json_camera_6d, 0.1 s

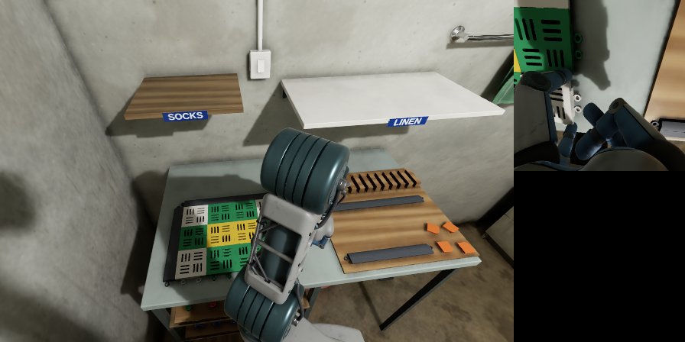R 160 232 761, -5 76 65, 82 40 -41, 35, tips 0 -71 157, -24 0 96, 0 -17 125, -74 0 160. Base. Camera 1540, 0 -74 -67
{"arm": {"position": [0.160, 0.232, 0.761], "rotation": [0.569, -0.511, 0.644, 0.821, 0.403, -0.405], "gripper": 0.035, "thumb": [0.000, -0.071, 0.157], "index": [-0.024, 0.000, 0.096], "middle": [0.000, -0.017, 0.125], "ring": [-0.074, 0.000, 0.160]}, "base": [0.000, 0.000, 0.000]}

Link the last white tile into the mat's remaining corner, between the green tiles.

{"arm": {"position": [0.160, 0.236, 0.765], "rotation": [0.567, -0.506, 0.651, 0.821, 0.412, -0.395], "gripper": 0.020, "thumb": [0.000, -0.059, 0.158], "index": [-0.023, 0.000, 0.098], "middle": [0.000, -0.020, 0.121], "ring": [-0.057, 0.000, 0.162]}, "base": [0.000, 0.000, 0.000]}
